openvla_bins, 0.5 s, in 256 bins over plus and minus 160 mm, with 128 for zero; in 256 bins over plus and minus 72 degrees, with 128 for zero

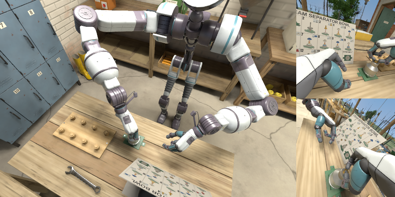R -92 199 835, -2 60 80, 42 73 -54, 3, tips 24 42 133, 26 77 135, 9 54 85. L 109 245 830, -65 19 73, 41 -72 56, 19, tips 21 -30 153, 22 -85 155, 9 -54 93. Base. Camera 899, 2 -61 -79

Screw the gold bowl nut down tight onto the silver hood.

127 127 129 127 161 172 0 128 130 127 128 125 126 128 130 124 128 128 128 128 128 128 41 128 128 128 128 128 128 128 128 128 128 128 128
